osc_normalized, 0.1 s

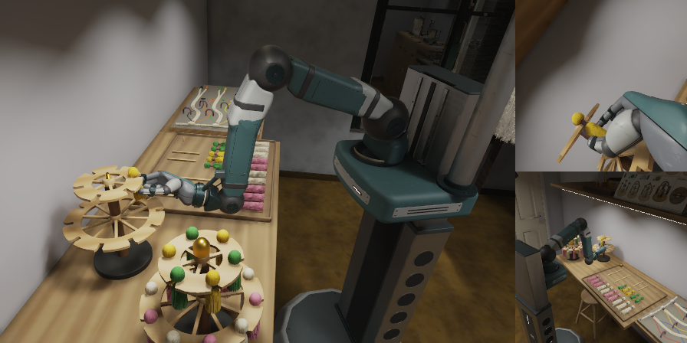R 678 41 200, 75 61 27, 61 -79 9, 9, tips 15 30 124, 15 63 125, 7 45 63. Base. Camera 568 741 658, -20 -83 -51, -98 20 6

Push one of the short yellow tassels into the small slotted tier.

[-0.003, 0.000, 0.003, 0.000, 0.000, 0.000, 1.00, 0.000, 0.000, 0.000, 0.000, 0.000, 0.000, 0.000, 0.000, 0.000, 0.000, 0.000, 0.000]
